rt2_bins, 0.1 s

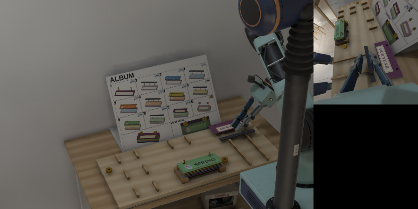R 512 -62 82, -1 69 -72, 100 1 -1, 24. Base. Camera -927 765 1214, 80 -28 -53, -36 -93 -5

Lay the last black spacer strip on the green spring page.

0 129 126 127 128 128 128 211 128 128 128
